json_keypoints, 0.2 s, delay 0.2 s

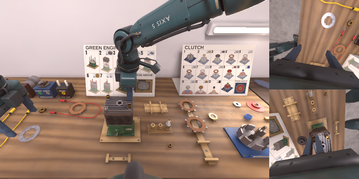R 447 17 197, 1 0 -100, -100 1 -1, 12. L 346 361 185, 0 0 -100, 100 -1 0, 84. Base. Head 0 40. Camera 114 0 507, 77 0 -64, 0 -100 0
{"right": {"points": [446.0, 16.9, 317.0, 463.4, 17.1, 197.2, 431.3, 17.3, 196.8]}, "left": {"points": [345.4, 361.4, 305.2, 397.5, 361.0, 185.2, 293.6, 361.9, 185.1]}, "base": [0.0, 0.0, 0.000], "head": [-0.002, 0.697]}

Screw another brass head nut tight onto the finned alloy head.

{"right": {"points": [446.1, 16.6, 317.0, 470.7, 20.1, 197.2, 424.0, 14.3, 196.7]}, "left": {"points": [345.5, 361.2, 305.3, 397.5, 360.8, 185.3, 293.6, 361.7, 185.3]}, "base": [0.1, 0.0, 0.000], "head": [-0.005, 0.696]}
